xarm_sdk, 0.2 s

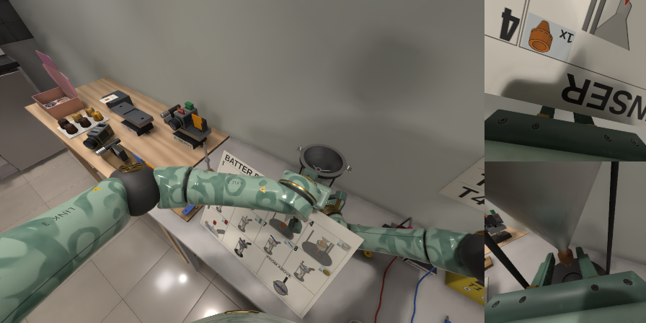R 538 -262 933, 97 14 -18, 14 -99 0, 41. L 433 -191 1092, 62 -44 -65, 56 83 -3, 28. Base. Head 0 47. Camera 104 -1 1536, 68 0 -73, -1 -100 0
right.set_servo_cartesian([538.4, -262.3, 933.4, -179.9, -79.6, 8.1])
right.set_gripper_position(317)
left.set_servo_cartesian([433.0, -190.8, 1091.9, -177.4, 49.6, 147.8])
left.set_gripper_position(214)
base.move(0.0, 0.0, 0.0)
head.move(-0.3, 47.1)

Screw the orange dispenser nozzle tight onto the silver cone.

right.set_servo_cartesian([539.8, -262.4, 934.3, -181.8, -80.0, 15.2])
right.set_gripper_position(178)
left.set_servo_cartesian([433.2, -190.8, 1091.7, -177.5, 49.6, 147.8])
base.move(0.2, 0.1, 0.0)
